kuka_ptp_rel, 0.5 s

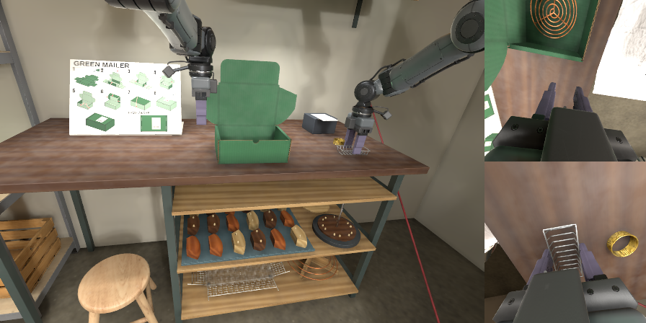R joints -14 18 3 79 -39 -60 -51, 290 -354 27, -1 0 -100, 100 -4 -1, 52. L joints -29 6 -6 113 -17 -83 -65, 251 208 142, 0 0 -100, -100 -1 0, 36. Torso joints 712. Base. Camera -452 206 336, 89 -17 -43, -16 -99 6

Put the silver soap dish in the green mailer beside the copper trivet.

R: PTP_REL {A1 -4.45, A2 -10.36, A3 5.12, A4 16.62, A5 -2.79, A6 -14.90, A7 15.38}
R: GRIP(46.7)
